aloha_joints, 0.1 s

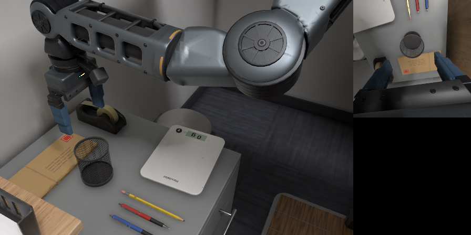R joints 106 -48 -103 82 -47 -94 -1, 785 303 212, 0 -1 -100, 0 100 -1, 94. Torso joints 421. Camera 345 685 651, 37 -68 -63, -88 -48 0
[1.851, -0.835, -1.803, 1.431, -0.815, -1.648, -0.022, 1.00, 0.421]

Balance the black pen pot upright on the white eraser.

done
